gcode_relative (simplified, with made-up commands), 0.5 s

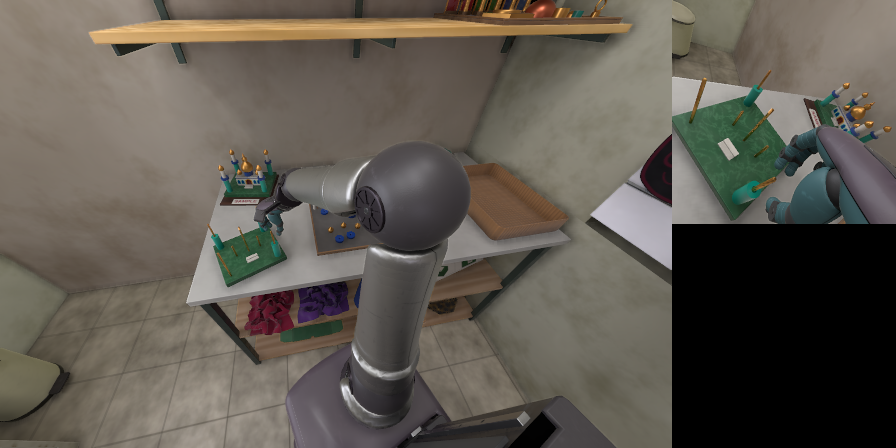R 531 60 962, 2 1 -100, 88 47 3, 31, tips 15 24 124, 23 70 125, 6 70 125, -10 41 66, -21 40 59. Base. Camera 13 116 1466, 62 -34 -71, -47 -88 0

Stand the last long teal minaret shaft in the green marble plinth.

G91 G1 X46.2 Y-101.5 Z-10.3 A-0.4 B0.5 C-13.8 S31.3
M100 (little) -0.4 -1.1 0.8
